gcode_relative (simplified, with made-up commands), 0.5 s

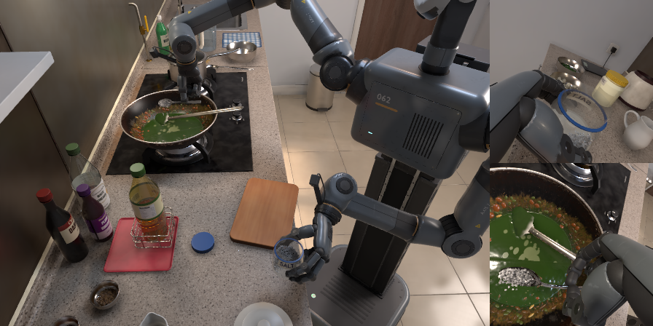R 334 -626 224, 37 21 -90, -77 -48 -43, 0, tips 17 38 107, 24 50 109, 6 45 64, -14 43 57. L 529 -40 139, 78 -43 -47, -48 -88 0, 61, tips 15 -6 123, 27 -82 125, 6 -85 125, -14 -43 56. Camera 921 205 835, -54 -52 -66, -69 73 -1

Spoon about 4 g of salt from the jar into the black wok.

T1 G91 G1 X-2.1 Y-0.8 Z-10.8 A-12.1 B13.0 C-3.6 S0.2
T2 G91 G1 X0.0 Y0.0 Z0.0 A0.0 B0.0 C0.0 S46.5
